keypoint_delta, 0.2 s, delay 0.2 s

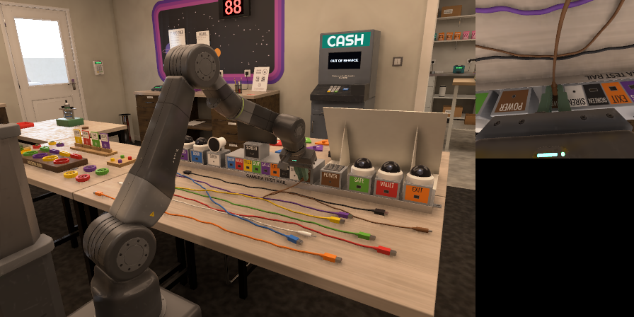R 215 395 1056, 28 87 41, -83 0 56, 10. Base. Camera 453, -1 29 96, 100 3 0

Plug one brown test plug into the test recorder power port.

R499500499513500492488500508 B500500500
